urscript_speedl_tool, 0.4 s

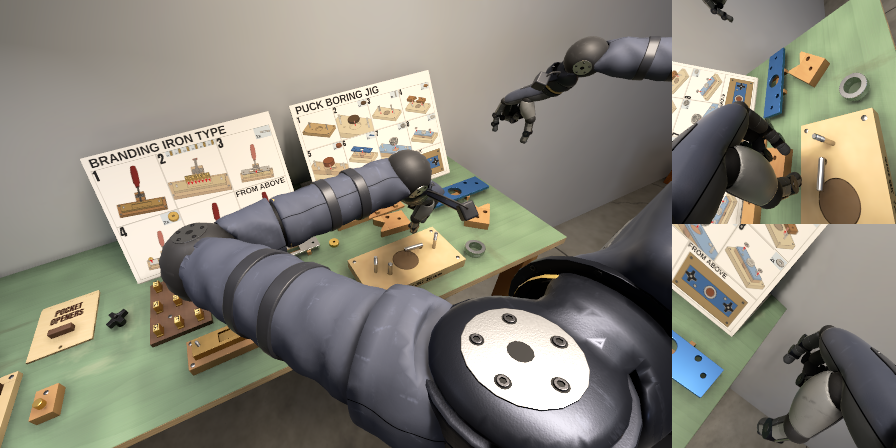R 416 422 785, 0 100 0, -52 0 86, 47, tips 15 5 124, 15 89 126, 6 44 74, -10 40 66, -22 39 60. L 136 472 514, -13 98 13, -64 2 -77, 12, tips 15 -28 124, 15 -65 126, 6 -43 75, -10 -41 66, -21 -39 60. Base. Camera 1454, -6 67 74, 100 9 0

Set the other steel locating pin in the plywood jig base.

speedl(in_tool([0.000, 0.000, 0.000, 0.00, 0.00, 0.00]), a=5) # right
rq_move(132) # right
set_thumb([0.000, 0.000, 0.000]) # right
set_index([0.000, 0.000, 0.000]) # right
set_middle([0.000, 0.000, 0.000]) # right
set_ring([0.000, 0.000, 0.000]) # right
set_little([0.000, 0.000, 0.000]) # right
speedl(in_tool([-0.003, 0.006, 0.007, 0.15, -0.12, 0.69]), a=5) # left
rq_move(224) # left
set_thumb([0.000, 0.000, 0.000]) # left
set_index([0.000, 0.000, 0.000]) # left
set_middle([0.000, 0.000, 0.000]) # left
set_ring([0.000, 0.000, 0.000]) # left
set_little([0.000, 0.000, 0.000]) # left
set_base([0.000, 0.000, 0.000])
